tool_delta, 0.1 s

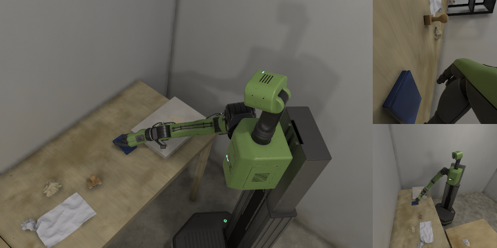R -138 1434 1104, -57 61 56, -76 -11 -65, 66, tips 15 -8 124, 15 101 125, 6 44 74, -10 40 66. Camera 1498, 9 75 65, 99 -12 0

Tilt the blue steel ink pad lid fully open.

R516497512509501495499t500500500i500499500m500500499r500500500
